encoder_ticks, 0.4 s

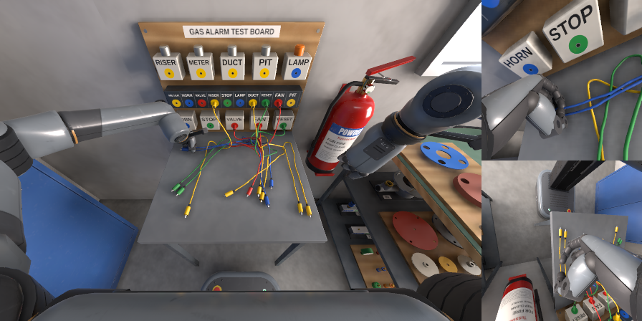R joints 102 120 -97 130 -72 72 70, 406 -308 955, 63 -29 -72, -44 63 -64, 7, tips 17 30 107, 25 62 109, 6 44 75, -13 40 67. L joints 76 65 -87 88 -120 52 -105, 637 210 759, -1 -9 -100, -95 -32 4, 0, tips 18 -37 105, 24 -47 106, 6 -44 72, -13 -41 64. Torso joints 530. Base. Head 0 50. Camera 127 0 1280, 65 0 -76, 0 -100 0
3214,3414,945,3529,1225,2862,2845,7,17,30,107,25,62,109,6,44,75,-13,40,67,2911,2782,1057,3048,687,2644,851,0,18,-37,105,24,-47,106,6,-44,72,-13,-41,64,530,0,0,2048,2047,2614

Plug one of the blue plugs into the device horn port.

3213,3413,945,3528,1225,2862,2845,6,17,30,107,25,63,108,6,44,74,-13,40,66,2917,2789,1060,3054,693,2650,846,1,19,-51,99,23,-34,98,6,-44,68,-13,-41,60,530,0,0,2048,2047,2614
